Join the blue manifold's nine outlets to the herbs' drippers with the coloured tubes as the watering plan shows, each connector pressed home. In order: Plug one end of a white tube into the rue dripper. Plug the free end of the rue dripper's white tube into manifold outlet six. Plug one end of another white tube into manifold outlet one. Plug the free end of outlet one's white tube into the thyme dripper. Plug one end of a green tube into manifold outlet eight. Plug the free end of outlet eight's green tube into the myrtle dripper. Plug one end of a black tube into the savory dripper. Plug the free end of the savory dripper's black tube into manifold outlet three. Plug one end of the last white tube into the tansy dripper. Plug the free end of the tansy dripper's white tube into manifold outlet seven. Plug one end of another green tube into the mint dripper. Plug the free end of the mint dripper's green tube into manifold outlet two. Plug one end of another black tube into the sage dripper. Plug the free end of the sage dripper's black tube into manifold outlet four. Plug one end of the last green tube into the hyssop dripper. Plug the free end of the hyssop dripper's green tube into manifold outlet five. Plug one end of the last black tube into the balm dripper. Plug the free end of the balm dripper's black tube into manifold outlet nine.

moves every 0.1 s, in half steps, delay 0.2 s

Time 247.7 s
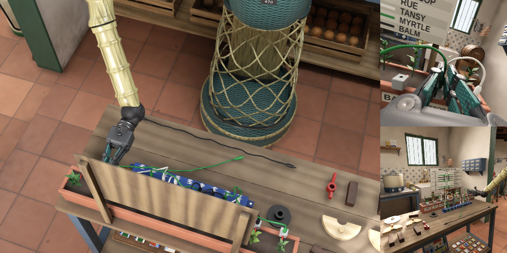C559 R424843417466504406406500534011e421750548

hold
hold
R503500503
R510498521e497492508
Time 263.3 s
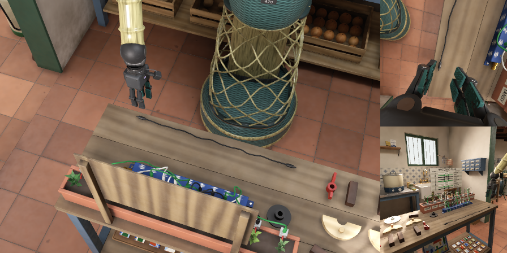C559 R449846489501600492461493408044e456688560

R497550501511492506500e516530446
R500528500e509518469
R502514501e504508484
R502506501500500500500e503504492
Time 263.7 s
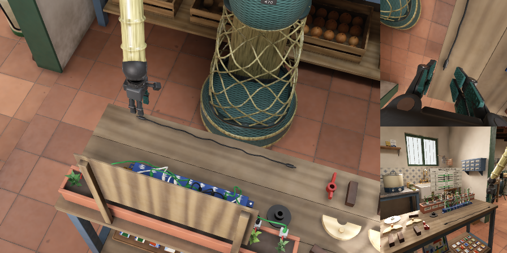C559 R447858490496600501467500405044e458695549

hold
hold
hold
hold
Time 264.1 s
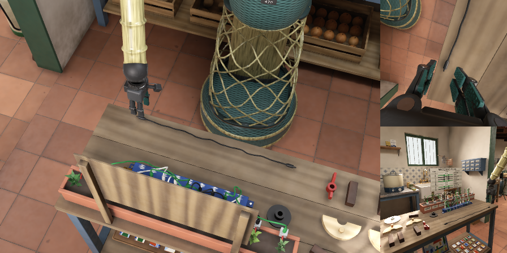C559 R448859490497600501468500405044e459695548

R509516493500502500476
R517534487500504500500
R521544484500504500500
R518546485500504500500
R512540491500504500500
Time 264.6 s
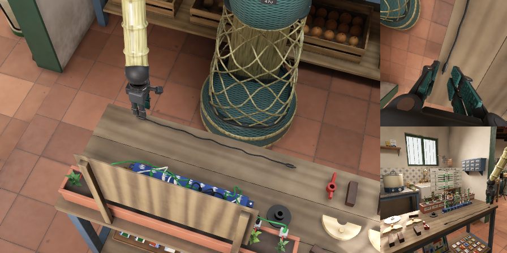C559 R450864488497600501466500406020e461699541

R508532496500504500500
R504524499e497518484
R502520501e495514490
R500510500e498508495
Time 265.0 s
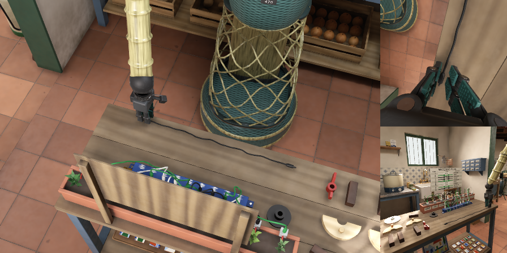C559 R452872486497600502463501407020e462705535

Re501502498
hold
hold
R502502501500500500490
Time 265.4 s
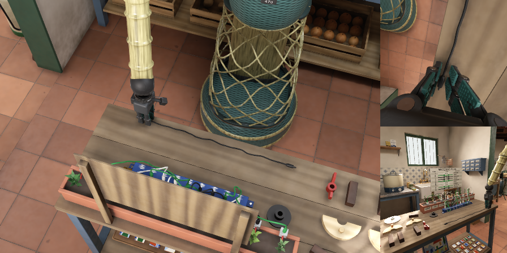C559 R452874486497600502463500407020e462706534

R502502501500500500490
R500502500499500502486
hold
hold
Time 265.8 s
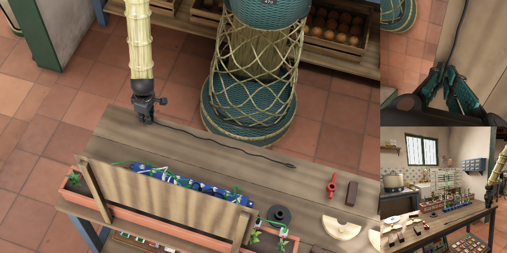C559 R452874486497600501463500407011e462706534

hold
R501488498500500500500
R501462498
R501434496497504497500e488458549
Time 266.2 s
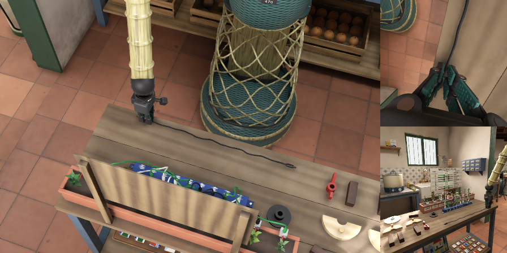C559 R452874486497600501463500407011e462706534

R502412490492512493500e471450574
R501410481487520489500e463456584
R501422473482524485500e458468579
R505434468480526484500e459478570
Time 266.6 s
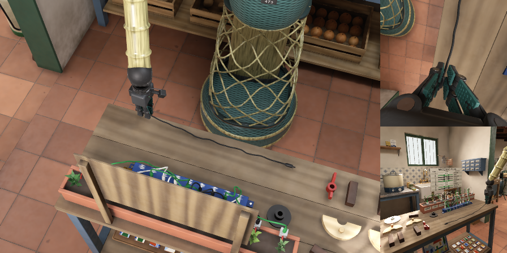C559 R453856484501600495455496411010e458695549

R509442465480528484500e466486558
R511452464480530484500
R515462459478528485500
R518472456477528487500
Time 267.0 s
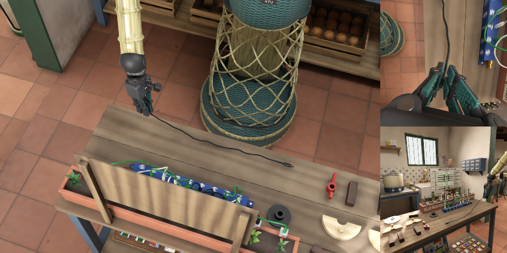C559 R454843476510597479436490424010e451691561

R521478454476528489500
R523482455476528489500
R525486456476528489500
R524488458476528491500
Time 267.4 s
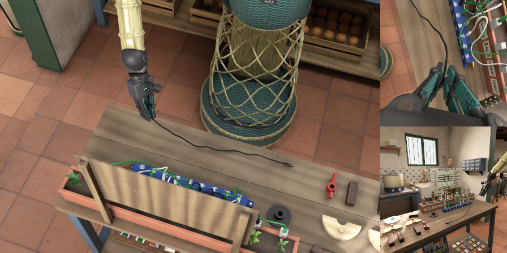C559 R458838467512592463422485439010e450690564

R522490457473528492500
R520490456473526492500
R518492457472526494500
R511494457470526493500
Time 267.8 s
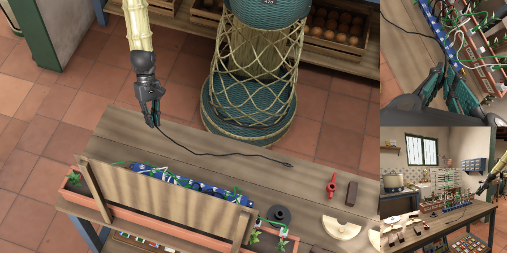C559 R463835456507581442409482463010e452691560

R508496456470524495500e500522472
R503498456470524495500e496526469
R501500458468524495500e488536468
R496500458467522497500
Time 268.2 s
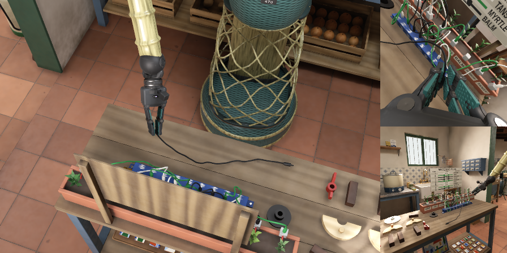C559 R465834447498567425403480485010e453695554

R494500459467520497500
R494502459467520497500
R491502461465520496500
R490502462465518496500e474564465
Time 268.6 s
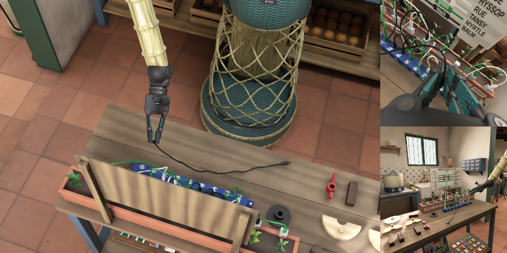C559 R463835438486547413402482506010e448705548

R492502465465518496500
R492500463463516495500
R490502462463516495500
R484504456465516496500e492572457
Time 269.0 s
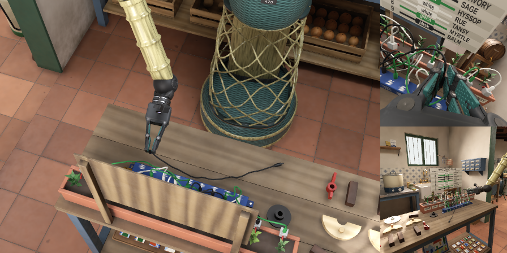C559 R461835429475525406403490523011e443719540

R478504443469514497500e502568454
R468504435477508498500e503558463
R456504439488504498500e499538480
R454504456e497524490
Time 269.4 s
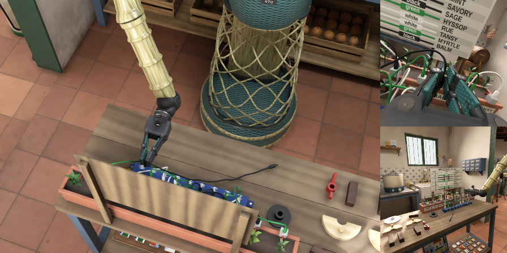C559 R456835417466505406406499534011e443733532

R465504474
R478502485
R488500493
R492500497
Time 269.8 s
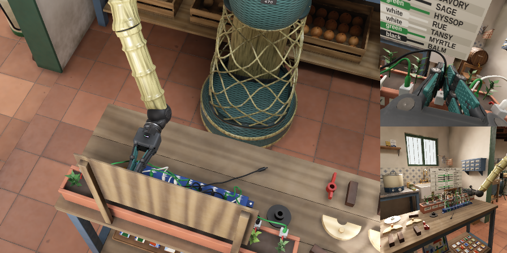C559 R448836410466504406406501534010e442736531

hold
hold
hold
R496504501
R489510500
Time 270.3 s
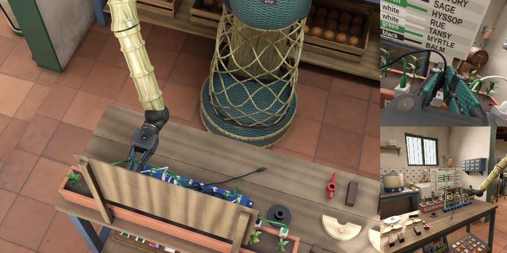C559 R446836410466504406406500534010e441737531

R492514499e488516504
R498514499e482520508
R502512501e483524506
R502514501e483524506
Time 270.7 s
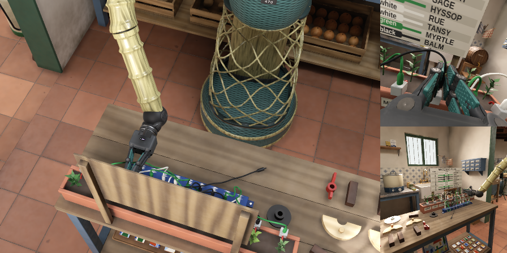C559 R445839409466504406406500534010e439740531

hold
hold
hold
R499510502
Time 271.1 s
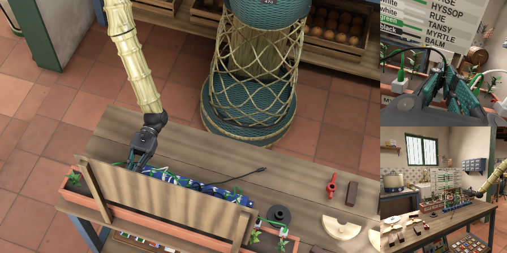C559 R445841409466504406406501534010e437743532

R499516502
R499520502
R499522502
hold
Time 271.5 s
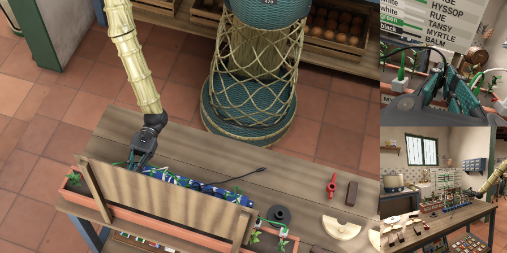C559 R445842410466502406406501534010e437745532

R499514502
R499504502
R500498500
hold
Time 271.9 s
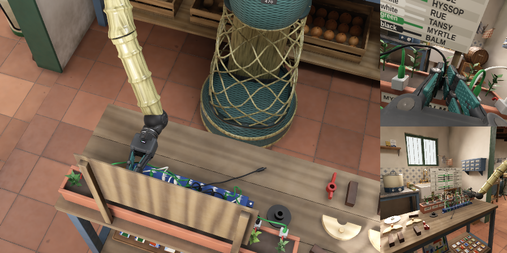C559 R445843410466503406406501534010e437746531

hold
R499498502500500500533
hold
hold
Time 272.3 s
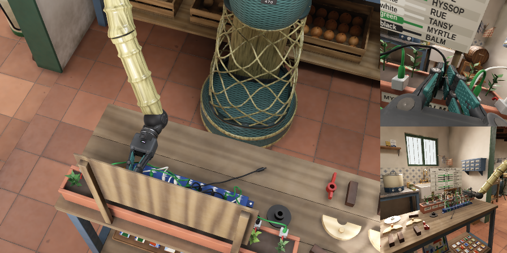C559 R445843410466504406406501534012e437745532

hold
R503498499
hold
R506498513
